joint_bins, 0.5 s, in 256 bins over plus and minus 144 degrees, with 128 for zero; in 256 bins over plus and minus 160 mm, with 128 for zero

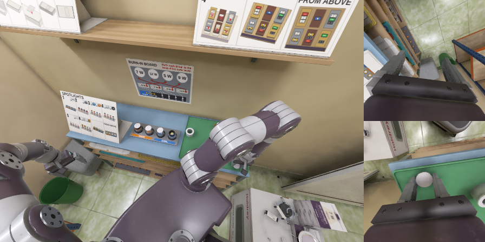R joints 109 32 44 99 2 6 -58, -39 -479 24, 0 1 -100, 80 60 1, 42. L joints 5 47 13 78 0 42 -5, 536 228 130, 0 0 -100, 0 100 0, 94. Torso joints 749. Base. Head -42 53. Camera -4 -51 816, 45 -41 -80, -67 -74 0

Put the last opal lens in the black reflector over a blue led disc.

127 122 127 133 127 131 130 99 128 128 128 128 128 128 128 255 128 128 128 128 128 128
